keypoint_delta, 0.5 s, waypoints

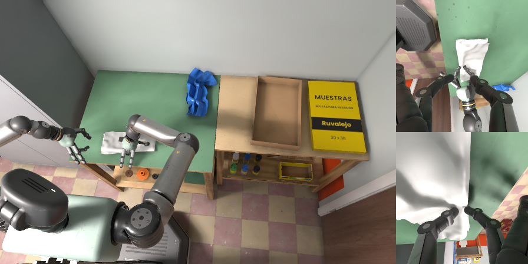R -468 1331 540, -40 91 -3, 1 -3 -100, 9, tips 0 -15 145, 23 102 129, 0 12 147, -23 103 129. L -622 1177 519, 44 89 12, 9 -18 98, 30, tips 0 25 145, 23 -103 129, 0 -23 147, -23 -103 129. Base. Camera 2150, -6 90 43, 100 6 0

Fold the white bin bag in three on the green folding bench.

R500502506500500488500500507t500509500i500500500m500489500r500500500 L500500500501499505500501496t500499500i500500500m500500500r500499500 B500500500
